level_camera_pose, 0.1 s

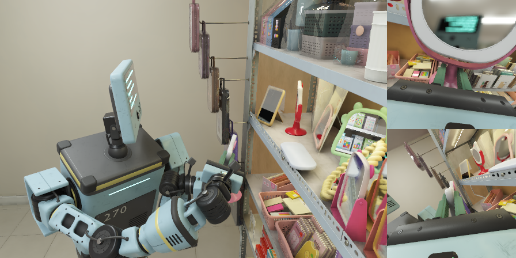R 104 410 833, 28 -19 94, 94 28 -22, 14. L 119 551 886, 99 0 -11, -11 2 -99, 25. Camera 1795, 0 36 93, 100 1 0
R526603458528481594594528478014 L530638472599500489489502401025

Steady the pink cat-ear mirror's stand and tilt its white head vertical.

R526603458527481594594525478009 L530638472599500489489502401000
